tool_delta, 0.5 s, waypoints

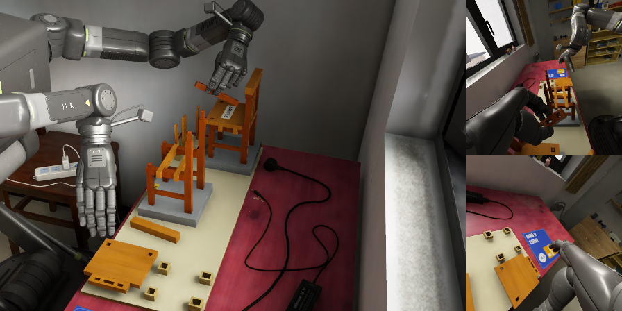R -223 672 762, 0 100 -1, 19 -1 -98, 96, tips 15 -32 111, 21 124 112, 4 125 113, -13 126 109, -30 121 88. L -26 574 1135, -43 89 -15, -12 11 99, 13, tips 14 -26 125, 24 -53 124, 5 -53 124, -10 -42 57, -20 -35 60. Base. Camera 841, 3 57 82, 100 -5 0

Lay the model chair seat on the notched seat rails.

R511530549500500530500t500500500i500500500m500500500r500500500l500500500 L500500500500500500488t502483496i498508497m501509496r500500500l501500500 B500500500
